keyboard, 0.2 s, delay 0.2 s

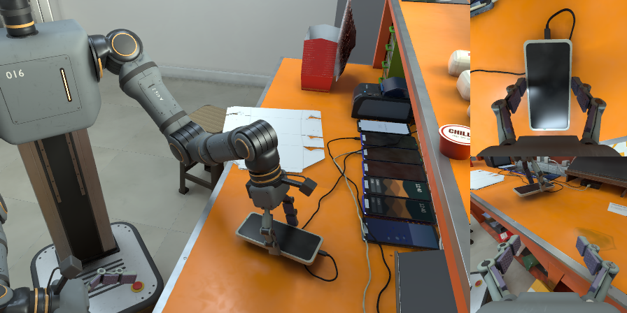R -170 598 431, 86 37 35, 38 0 -92, 100. L 101 610 603, 28 95 -15, -49 0 -87, 83. Camera 650, 0 56 83, 100 0 0

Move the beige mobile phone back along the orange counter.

L> d16 f1 w17 e8 x10
